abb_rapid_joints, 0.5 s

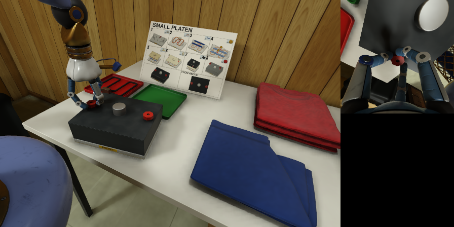R joints -56 39 -44 120 45 39 150, 433 135 98, 0 0 -100, -98 -19 0, 27, tips 0 -20 146, 20 -7 143, -7 24 145. Torso joints 578. Camera 109 -271 416, 74 30 -60, 42 -90 7
MoveAbsJ [-56.3,39.0,-44.5,119.7,44.7,39.1,150.4], vmax, fine, tool0;
g_MoveTo 27.5;
Set_thumb [0.0,-19.6,145.8];
Set_index [19.7,-6.9,143.0];
Set_middle [-7.3,23.7,144.6];
Set_torso [578.3];

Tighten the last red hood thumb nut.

MoveAbsJ [-56.5,39.0,-44.4,119.7,44.5,39.2,150.5], vmax, fine, tool0;
g_MoveTo 43.1;
Set_thumb [0.0,-28.2,146.3];
Set_index [29.2,15.6,146.5];
Set_middle [-22.8,17.3,146.8];
